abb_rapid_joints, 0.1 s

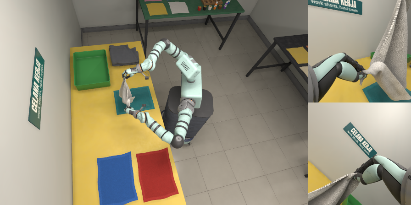R joints 141 31 -86 77 85 -69 93, 580 143 459, 52 19 -83, 78 28 56, 0, tips 13 35 104, 18 42 106, 3 42 106. L joints 49 100 -35 121 82 -26 87, 540 261 244, 27 -71 -65, -96 -21 -17, 0, tips 14 -33 105, 19 -45 106, 3 -40 104. Torso joints 185. Base. Camera 381 929 1532, -3 -50 -87, -99 -10 9
T_ROB_R: MoveAbsJ [140.7,30.9,-86.1,76.9,84.5,-69.0,92.6], vmax, fine, tool0;
T_ROB_R: g_MoveTo 0.0;
T_ROB_R: Set_thumb [13.1,34.8,104.0];
T_ROB_R: Set_index [18.4,42.3,105.6];
T_ROB_R: Set_middle [2.7,41.6,106.1];
T_ROB_L: MoveAbsJ [48.9,99.9,-34.8,120.9,82.2,-25.5,87.2], vmax, fine, tool0;
T_ROB_L: g_MoveTo 0.0;
T_ROB_L: Set_thumb [13.9,-32.7,104.6];
T_ROB_L: Set_index [18.9,-44.6,106.3];
T_ROB_L: Set_middle [3.3,-40.1,104.1];
Set_torso [184.7];
Set_base [0.0,0.0,0.0];

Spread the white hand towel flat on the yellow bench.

T_ROB_R: MoveAbsJ [141.4,29.4,-85.8,75.5,84.4,-69.5,93.1], vmax, fine, tool0;
T_ROB_R: Set_thumb [19.8,74.8,75.4];
T_ROB_R: Set_index [13.1,12.1,85.8];
T_ROB_R: Set_middle [5.0,26.0,96.0];
T_ROB_L: MoveAbsJ [47.8,95.7,-35.8,118.9,83.9,-20.9,82.4], vmax, fine, tool0;
T_ROB_L: Set_thumb [19.5,-74.9,75.1];
T_ROB_L: Set_index [13.7,-11.7,85.3];
T_ROB_L: Set_middle [4.7,-28.1,96.3];
Set_base [0.0,-0.1,0.0];
